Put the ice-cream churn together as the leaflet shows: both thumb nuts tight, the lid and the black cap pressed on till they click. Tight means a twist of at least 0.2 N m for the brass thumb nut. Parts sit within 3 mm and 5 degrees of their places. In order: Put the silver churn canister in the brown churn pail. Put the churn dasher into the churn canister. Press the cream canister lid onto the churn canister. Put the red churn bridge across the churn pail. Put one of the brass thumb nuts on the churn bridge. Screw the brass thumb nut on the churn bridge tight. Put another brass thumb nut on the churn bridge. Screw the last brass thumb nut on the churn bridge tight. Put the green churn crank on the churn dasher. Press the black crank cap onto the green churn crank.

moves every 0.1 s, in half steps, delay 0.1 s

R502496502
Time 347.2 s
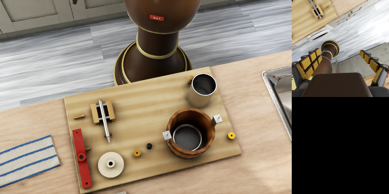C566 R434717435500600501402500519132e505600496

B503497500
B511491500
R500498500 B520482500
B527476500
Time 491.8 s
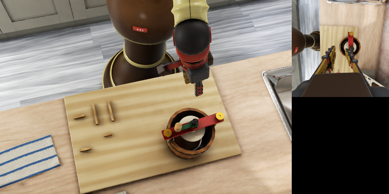C566 R543724360520598507531501405035e518612451

done
